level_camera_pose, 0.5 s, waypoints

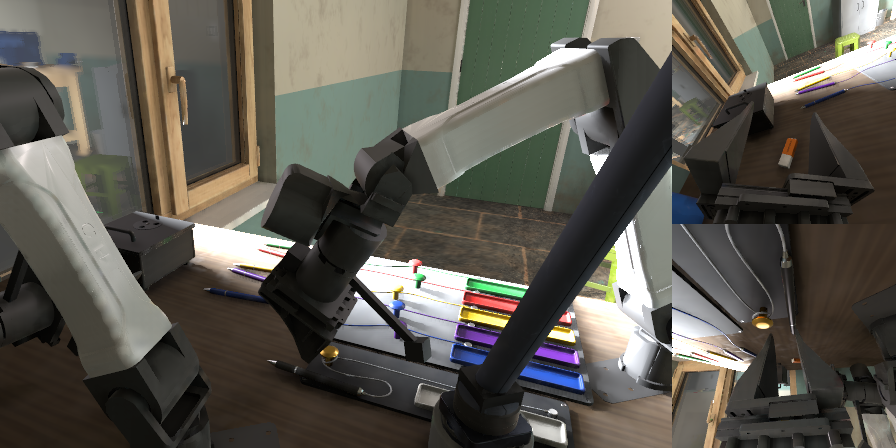R -16 360 465, -44 86 25, -36 8 -93, 28. L -283 273 529, 39 12 91, 76 53 -39, 75. Camera 405, 1 38 93, 100 -3 0
R496590366456586525464508407028 L429568382539512591576553461075

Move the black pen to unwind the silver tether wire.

R495597364454586524461506408028
